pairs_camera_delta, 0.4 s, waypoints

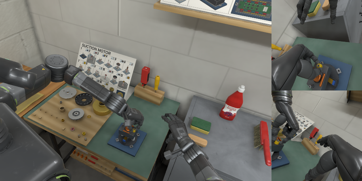R 145 184 911, -28 18 94, -11 -98 15, 96, tips 15 -12 123, 21 106 124, 4 106 125, -13 107 122, -28 104 102. L -6 194 956, -10 77 63, -91 19 -38, 4, tips 15 -32 124, 16 -58 126, 6 -44 67, -10 -42 60, -21 -40 54. Base. Camera 868, 7 -76 -64

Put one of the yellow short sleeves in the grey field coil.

R: position x=+0 y=+0 z=+0 thumb thumb_x=+0 thumb_y=+0 thumb_z=+0 ring ring_x=+0 ring_y=+0 ring_z=+0 | L: position x=+0 y=+0 z=+0 grip=+3 thumb thumb_x=+0 thumb_y=+2 thumb_z=+0 index index_x=+0 index_y=-2 index_z=+0 middle middle_x=+0 middle_y=+0 middle_z=-1 ring ring_x=+0 ring_y=+0 ring_z=+0 little little_x=+0 little_y=+0 little_z=+0 | base forward=+0 left=+0 turn_left=+0.0
